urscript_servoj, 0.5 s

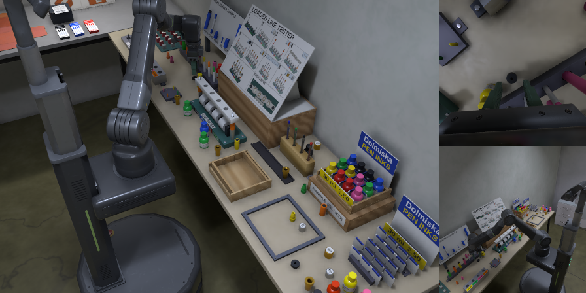R joints -51 54 61 0 65 -99, 501 448 56, 0 0 -100, 50 87 -1, 40. Torso joints 404. Base. Camera -170 -1174 1088, 33 68 -65, 89 -45 -1
servoj([-0.8970, 0.9441, 1.0598, 0.0000, 1.1414, -1.7244])
rq_move(161)
set_torso([0.404])
set_base([0.000, 0.000, 0.0000])

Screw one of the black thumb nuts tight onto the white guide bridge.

servoj([-0.8947, 0.9884, 1.0963, 0.0026, 1.0525, -1.7274])
rq_move(170)
